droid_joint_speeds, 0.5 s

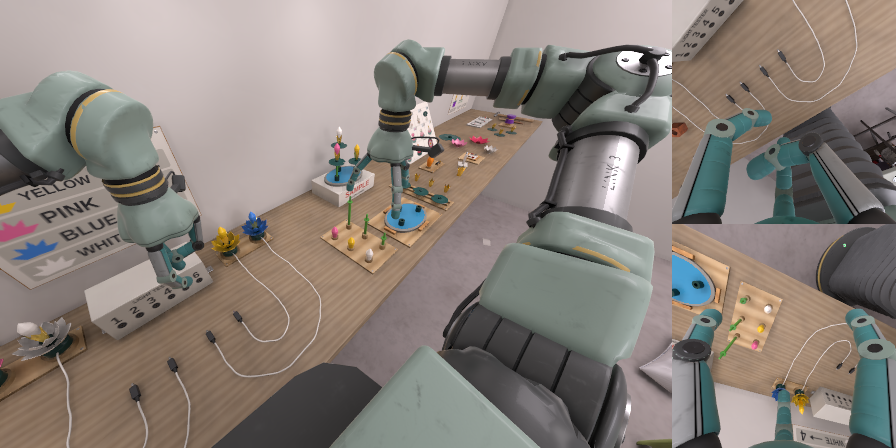R joints -16 116 25 107 -99 108 82, 380 -443 1175, 0 0 -100, 0 100 0, 142, tips 0 -82 147, 71 41 147, -71 41 147. L joints 105 9 -84 92 -116 121 -47, 450 -28 1156, 0 0 -100, 0 -100 0, 36, tips 0 -29 102, 21 -12 147, -21 -12 147. Torso joints 422. Base. Head -40 40. Camera 91 -57 1468, 59 -49 -64, -64 -77 0

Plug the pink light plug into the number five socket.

[0.02, 0.02, -0.01, -0.01, 0.02, 0.01, -0.02, 0.00, 0.000, 0.000, 0.000, 0.000, 0.000, 0.000, 0.000, 0.000, 0.000, 0.02, 0.00, 0.00, -0.01, 0.02, 0.01, -0.01, 0.75, 0.000, 0.000, 0.000, 0.000, 0.000, 0.000, 0.000, 0.000, 0.000, -0.037, 0.000, 0.000, 0.000, 0.00, 0.00]
